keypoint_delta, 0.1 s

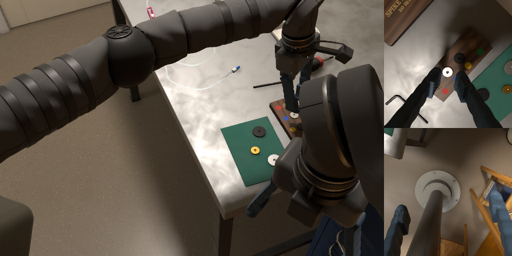R 128 571 247, 0 100 0, 79 0 -61, 124. L 210 783 652, 13 99 -10, -62 0 -79, 22. Camera 847, -2 80 60, 100 3 0

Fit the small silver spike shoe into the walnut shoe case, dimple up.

R500500500 L501499500499500499499500499
